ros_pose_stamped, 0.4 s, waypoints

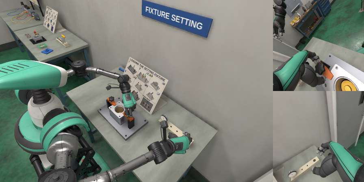R 437 -525 288, 59 49 -64, 64 -76 1, 44, tips 15 17 124, 24 76 125, 7 77 125, -10 40 66, -21 39 59. L 414 -166 155, 1 2 -100, 40 92 2, 50, tips 15 -14 124, 24 -79 126, 6 -79 126, -10 -40 66, -22 -39 59. Base. Camera 8 -691 963, 50 53 -68, 73 -68 0
right_pose: {position: {x: 0.4369, y: -0.5251, z: 0.2879}, orientation: {x: -0.851, y: -0.313, z: -0.398, w: 0.141}}
right_gripper: {position: 0.0445}
right_thumb: {thumb_x: 0.0150, thumb_y: 0.0170, thumb_z: 0.1244}
right_index: {index_x: 0.0235, index_y: 0.0763, index_z: 0.1249}
right_middle: {middle_x: 0.0065, middle_y: 0.0766, middle_z: 0.1252}
right_ring: {ring_x: -0.0098, ring_y: 0.0402, ring_z: 0.0657}
right_little: {little_x: -0.0215, little_y: 0.0392, little_z: 0.0594}
left_pose: {position: {x: 0.4144, y: -0.1658, z: 0.1553}, orientation: {x: 0.205, y: 0.979, z: 0.009, w: 0.004}}
left_gripper: {position: 0.0498}
left_thumb: {thumb_x: 0.0149, thumb_y: -0.0144, thumb_z: 0.1244}
left_index: {index_x: 0.0235, index_y: -0.0793, index_z: 0.1259}
left_middle: {middle_x: 0.0063, middle_y: -0.0789, middle_z: 0.1255}
left_ring: {ring_x: -0.0102, ring_y: -0.0399, ring_z: 0.0656}
left_little: {little_x: -0.0216, little_y: -0.0394, little_z: 0.0591}
base: {forward: 0.0000, left: 0.0000, turn_left: 0.000}

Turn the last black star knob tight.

right_pose: {position: {x: 0.4364, y: -0.5261, z: 0.2879}, orientation: {x: -0.851, y: -0.312, z: -0.398, w: 0.141}}
right_gripper: {position: 0.0446}
right_thumb: {thumb_x: 0.0151, thumb_y: 0.0168, thumb_z: 0.1244}
right_index: {index_x: 0.0235, index_y: 0.0767, index_z: 0.1254}
right_middle: {middle_x: 0.0065, middle_y: 0.0763, middle_z: 0.1253}
right_ring: {ring_x: -0.0098, ring_y: 0.0398, ring_z: 0.0655}
right_little: {little_x: -0.0211, little_y: 0.0392, little_z: 0.0594}
left_pose: {position: {x: 0.4127, y: -0.1672, z: 0.1570}, orientation: {x: -0.173, y: 0.985, z: 0.001, w: 0.004}}
left_gripper: {position: 0.0501}
left_thumb: {thumb_x: 0.0150, thumb_y: -0.0144, thumb_z: 0.1244}
left_ring: {ring_x: -0.0102, ring_y: -0.0399, ring_z: 0.0659}
left_little: {little_x: -0.0213, little_y: -0.0394, little_z: 0.0592}
base: {forward: 0.0000, left: -0.0001, turn_left: 0.000}
